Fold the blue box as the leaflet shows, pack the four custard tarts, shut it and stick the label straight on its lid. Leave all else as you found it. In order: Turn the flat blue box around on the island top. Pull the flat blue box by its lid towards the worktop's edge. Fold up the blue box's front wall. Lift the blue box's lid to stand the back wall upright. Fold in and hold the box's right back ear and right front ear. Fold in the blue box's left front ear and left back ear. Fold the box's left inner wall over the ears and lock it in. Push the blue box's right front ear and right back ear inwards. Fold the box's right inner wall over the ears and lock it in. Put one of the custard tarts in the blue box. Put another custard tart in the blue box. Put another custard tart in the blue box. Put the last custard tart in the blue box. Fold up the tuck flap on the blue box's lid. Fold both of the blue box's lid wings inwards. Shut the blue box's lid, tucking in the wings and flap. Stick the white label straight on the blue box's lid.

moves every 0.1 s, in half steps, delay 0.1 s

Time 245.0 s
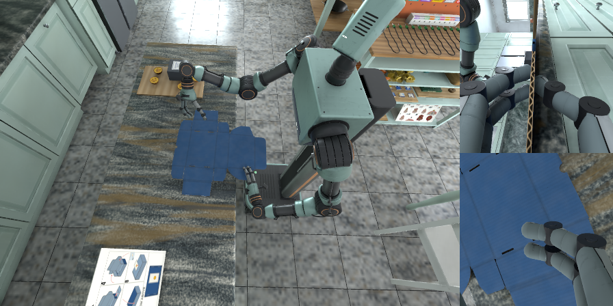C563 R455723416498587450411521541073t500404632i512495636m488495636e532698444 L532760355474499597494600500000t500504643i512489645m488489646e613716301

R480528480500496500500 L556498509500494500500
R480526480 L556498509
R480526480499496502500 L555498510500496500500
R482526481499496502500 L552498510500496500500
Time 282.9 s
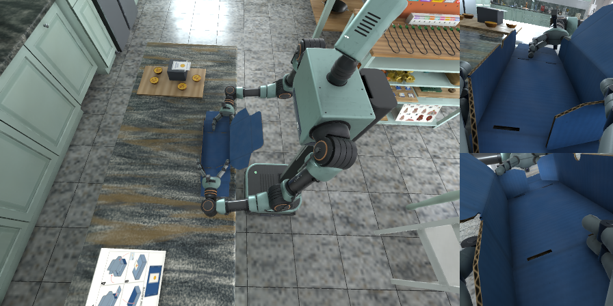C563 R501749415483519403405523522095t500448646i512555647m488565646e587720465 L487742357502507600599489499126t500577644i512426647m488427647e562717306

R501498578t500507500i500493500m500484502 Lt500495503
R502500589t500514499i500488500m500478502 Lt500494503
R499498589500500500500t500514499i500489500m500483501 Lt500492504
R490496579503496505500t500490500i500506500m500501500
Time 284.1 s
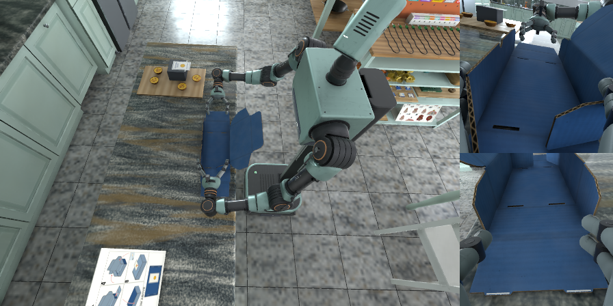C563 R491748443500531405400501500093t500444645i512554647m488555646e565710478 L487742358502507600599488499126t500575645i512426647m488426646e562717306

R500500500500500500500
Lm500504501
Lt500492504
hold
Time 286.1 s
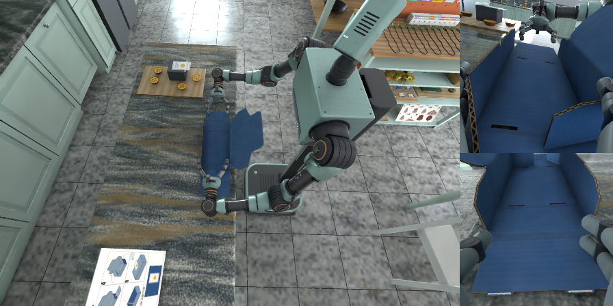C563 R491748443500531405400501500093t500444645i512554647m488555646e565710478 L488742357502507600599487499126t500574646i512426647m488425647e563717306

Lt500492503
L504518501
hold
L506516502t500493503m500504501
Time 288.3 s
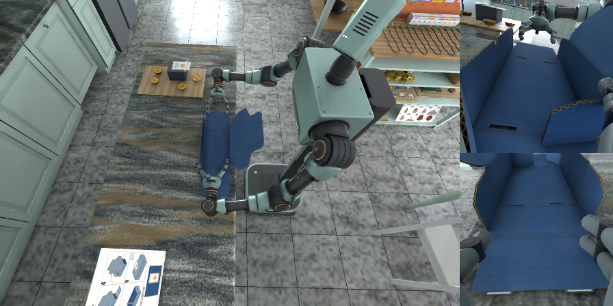C563 R491748443500531405400501500093t500444645i512554647m488555646e565710478 L488742358502507600599486499126t500575645i512418643m488412638e563717306

L506516500
hold
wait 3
L508516499
L511516499
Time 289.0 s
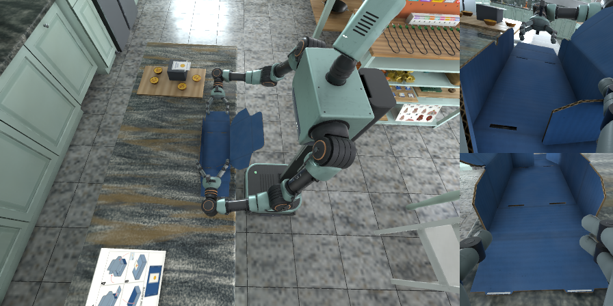C563 R491748443500531405400501500093t500444645i512554647m488555646e565710478 L488742358502507600599486499126t500575645i512416643m488415641e563717306

hold
hold
L508516499
hold
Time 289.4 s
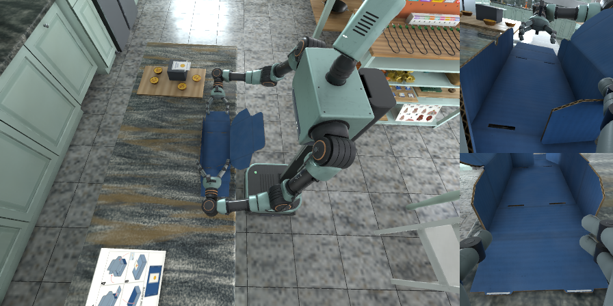C563 R491748443500531405400501500093t500444645i512554647m488555646e565710478 L488742358502507600599486499126t500575645i512416643m488415641e564718306

hold
Rt500492500i500509499m500508500
Rt500483501i500517500m500513501
Rt500476497i500520498m500520498
Rt500477493i500526491m500527491
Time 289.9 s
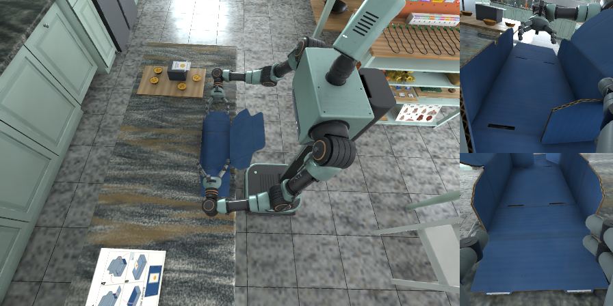C563 R491748443500531405400501500107t500437646i512562647m488561647e565710478 L488742358502507600599486499126t500575645i512416643m488415641e564718306

Rt500476486i500528485m500530485
Rt500476483i500527484m500528484
Rt500482486i500518488
Rt500489490
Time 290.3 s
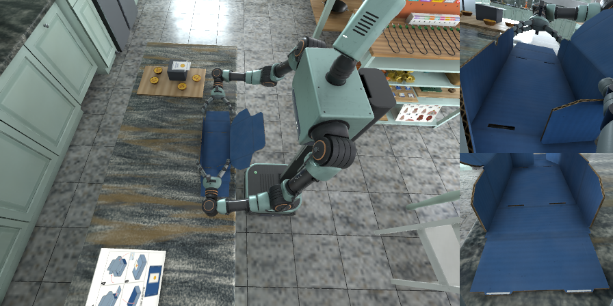C563 R491748443500531405400501500126t500408634i512593635m488593635e565710478 L488742358502507600599486499126t500575645i512416643m488415641e564718306

Rt500497496
R501498496t500503502i500497502m500497502
R501500477t500505505i500494504m500495503
R501500453
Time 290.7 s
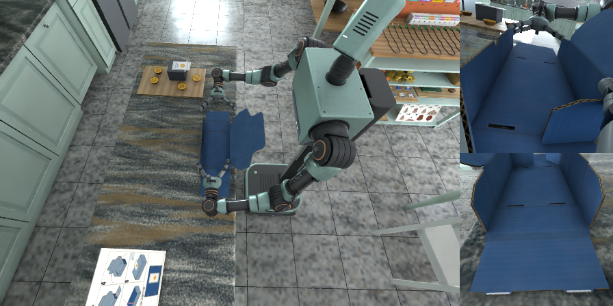C563 R491748443500531405400501500126t500399626i512601629m488601630e565710478 L488742358502507600599486499126t500575645i512416643m488415641e564718306

R503500439t500505504i500494503m500496502
R503502442t500506504i500495503m500496502
R501500462i500496502m500495502
Ri500499500m500499500
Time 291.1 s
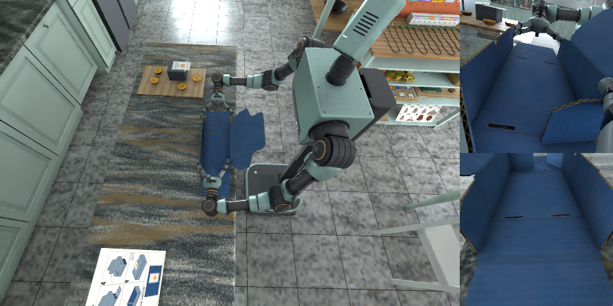C563 R491749432500531405400501500126t500405632i512594634m488595633e567714473 L489742358502506600599486499126t500575645i512416643m488415641e564718306

Rt500507505i500495503m500497503
Rt500500501i500499501m500498501
Rt500504503i500495503m500494504
Rt500497498i500501499m500500499
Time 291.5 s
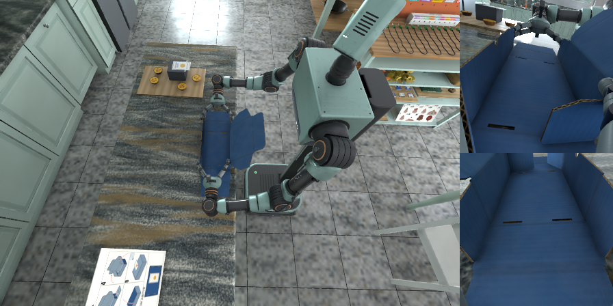C563 R491749430500531405400501500126t500410636i512590636m488592635e568714472 L489742358502507600599486499126t500575645i512416643m488415641e564718306

Rt500507505i500493505m500492506
R500500497t500511508i500490508m500489508
R501500496m500488508
R501498496t500512507i500488508m500487507
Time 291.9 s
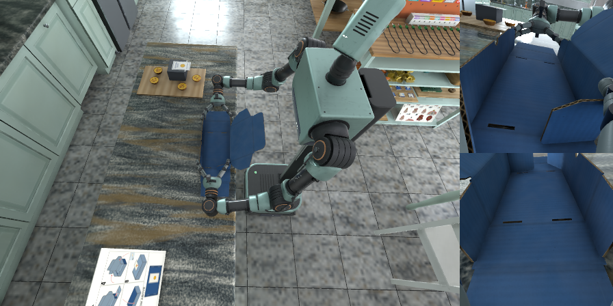C563 R491749430500531405400501500126t500414639i512586639m488585640e568714471 L489742358502507600599486499126t500575645i512416643m488415641e564718306

R501498496t500499499i500501499m500486504
R500498494m500488502
R501500493t500498499i500499500m500498501
Rt500510504i500485506m500494503
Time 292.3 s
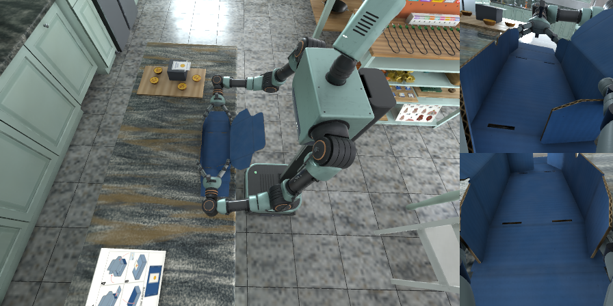C563 R491749429500531405400501500126t500419642i512581643m488571646e568714471 L489742358502507600599486499126t500575645i512416643m488415641e564718306

R501498496t500522508i500476509m500485505
R501498496t500529508i500471508m500474506
Ri500478505m500476504
R501500496t500521504i500479501m500479500
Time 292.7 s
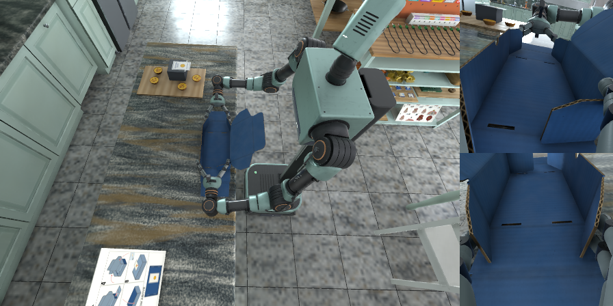C563 R491749429500531405400501500110t500435648i512563650m488559650e568715471 L489742358502507600599486499126t500575645i512416643m488415641e564718306

R501500496t500512502i500487499m500489498
R501498496t500505500i500493498m500499498
R501498496t500501497i500498497m500504497
R500498494t500499495i500498497m500503497
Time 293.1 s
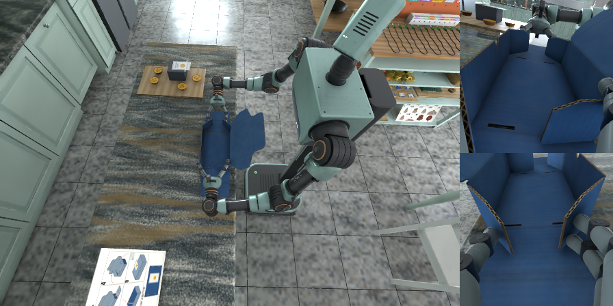C563 R491749428500531405400501500075t500451651i512547650m488541650e568715470 L489742358502507600599486499126t500575645i512417643m488415641e564718306

R500498494t500497496i500499498m500502498
R501498496t500501497i500496499m500498499
R501498496t500504498i500494499m500496499
R502498494t500505499m500495499
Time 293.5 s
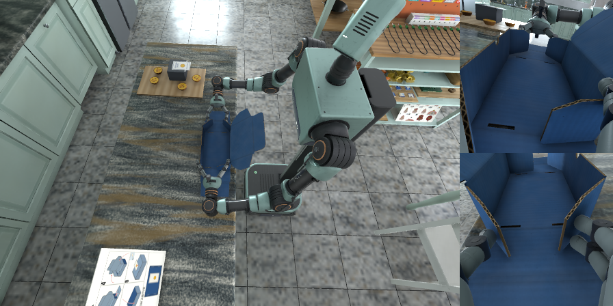C563 R491749427500531405400501500080t500448647i512546648m488544647e568715470 L489742358502507600599486499126t500575645i512417643m488415641e564718306

Rt500506499i500494499m500495499
R501500496t500506500i500494500m500495500
R500500494i500493500m500496500
R500498494t500505500i500493500m500496500
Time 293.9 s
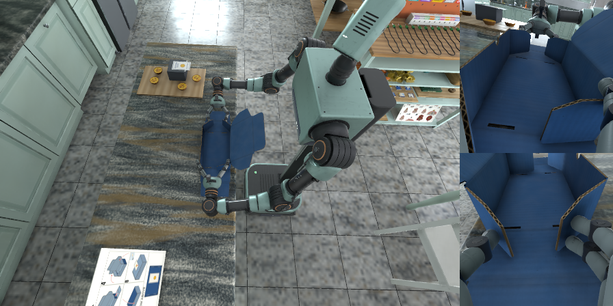C563 R491749427500531405400501500070t500453645i512543647m488538646e568715469 L489742358502507600599486499126t500575645i512417643m488415641e564718306

R501498496t500506500i500494500m500496500
R501498496i500494500
Rt500506500i500494500m500496500
Rt500505499
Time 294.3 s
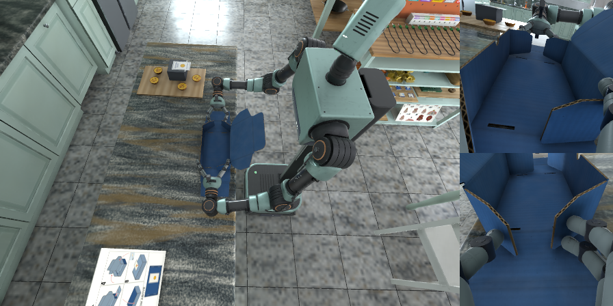C563 R491749426500531405400501500062t500457646i512539647m488534647e568715469 L489742358502507600599486499126t500575645i512417643m488415641e564718306

Rt500503499i500496499
Rt500501500m500500499
Rt500499500i500498499m500501500
R502500491i500499500m500502500
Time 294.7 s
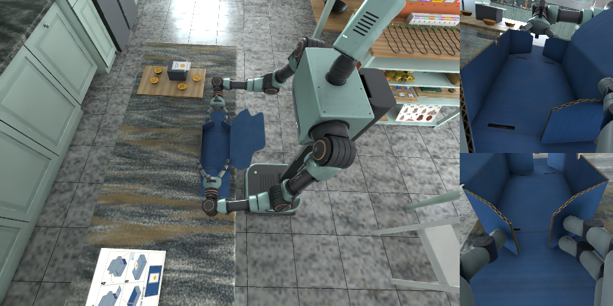C563 R491749426500531405400501500056t500460645i512535646m488532646e568715469 L489742358502507600599486499126t500575645i512417643m488415641e564718306

R504500480t500501500i500498500m500499500
R505498467m500499500
R503498460
R501500456t500497500i500505500m500505500
